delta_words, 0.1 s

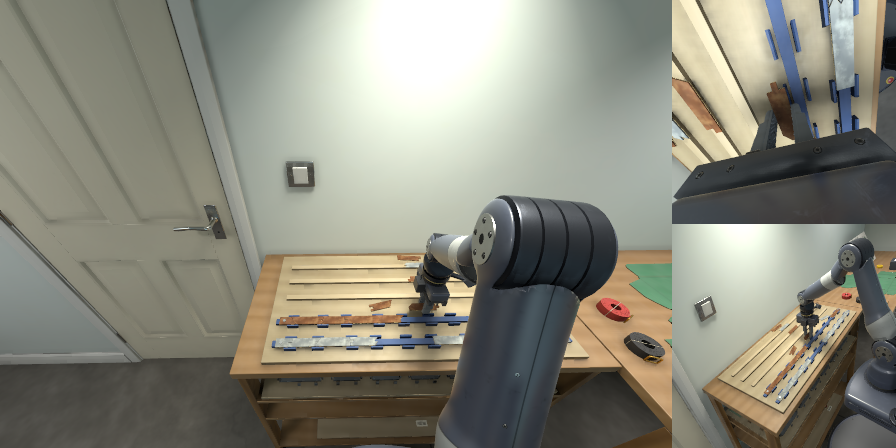R 260 618 439, 0 100 1, 1 1 -100, 23. Base. Camera 674, 0 59 81, 100 0 0

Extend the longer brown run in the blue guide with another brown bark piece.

R left 17 down 5 near 20 tipaway 0 close 6 B500500500
